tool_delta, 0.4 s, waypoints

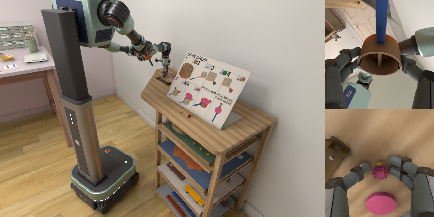R 34 621 1591, 0 100 0, 17 0 99, 37, tips 0 -28 145, 12 27 146, -12 26 146. L -114 434 1529, 52 -12 -85, 67 -56 49, 65, tips 0 42 145, 12 -40 146, -12 -41 146. Base. Camera 1544, 2 52 86, 100 -3 0

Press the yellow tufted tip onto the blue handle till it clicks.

R500499502500500500481t500511500i500489500m500489500 L500500500500500500485t500477495i500515498m500516497 B500500500
